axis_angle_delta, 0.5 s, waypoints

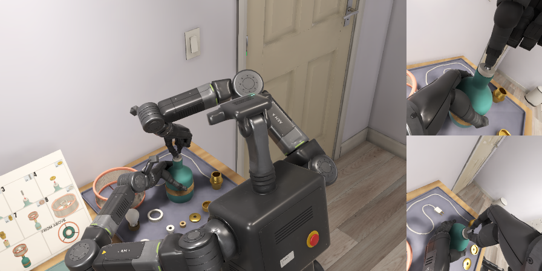R 498 -23 953, 0 0 -100, 11 -99 0, 0, tips 14 36 125, 16 57 126, 6 45 63, -10 43 55, -22 42 51. L 494 -31 835, -41 -71 -57, -86 50 -1, 96, tips 16 9 122, 21 -105 124, 4 -99 126, -13 -100 122, -28 -99 105. Base. Camera -534 694 1910, 63 -51 -58, -65 -76 -3

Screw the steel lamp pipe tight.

right position: -0.1 0.0 -0.1; rotation: 0.45 0.52 0.72 0.7; gripper: 0.8; thumb: 0.1 -0.5 0.0; index: 0.0 0.7 -0.1; middle: 0.0 -0.1 0.3; ring: 0.0 -0.1 0.4; little: 0.0 -0.1 0.3
left position: 0.0 0.0 0.0; rotation: 0.77 0.57 0.27 0.2; gripper: 8.1; thumb: -0.1 -0.2 0.0; index: -0.1 0.3 0.1; middle: 0.0 0.6 0.0; ring: 0.1 0.3 0.0; little: 0.0 0.0 0.0
base: 0.0 0.0 0.0
